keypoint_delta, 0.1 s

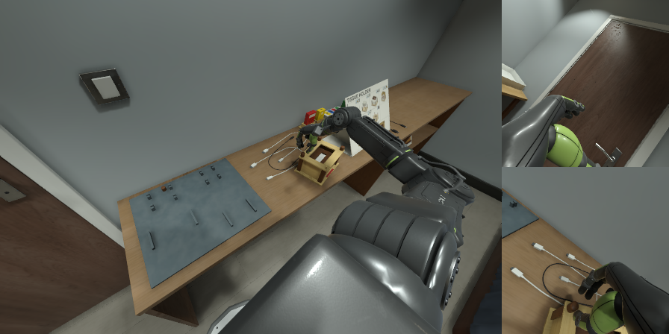R 229 486 593, -2 100 2, -55 -3 83, 25, tips 15 27 124, 24 67 125, 6 66 126, -10 40 66, -21 39 59. L -486 245 -182, -24 0 97, 92 33 23, 96, tips 15 12 123, 21 -106 124, 4 -106 125, -13 -107 122, -28 -104 102. Base. Head -40 45. Camera 633, 0 71 70, 100 0 0

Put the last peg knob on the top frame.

R494500497496500507501499499t500500500i501501500m500501500r500500500l500500500 L500500500500500500500500500 B500500500 E500500
